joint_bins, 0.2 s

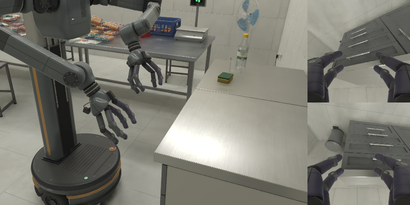R joints -8 92 -21 105 -107 24 106, 603 -431 140, 61 9 -79, -14 99 0, 89, tips 22 -54 176, 22 54 176, -22 54 176, -22 -55 176. L joints 80 25 -94 103 -129 66 151, 577 -125 201, 48 -23 -85, 44 90 0, 89, tips 22 54 176, 22 -55 176, -22 -55 176, -22 55 176. Torso joints 684. Camera 1003 -1184 670, -32 84 -44, 93 36 3

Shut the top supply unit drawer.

done
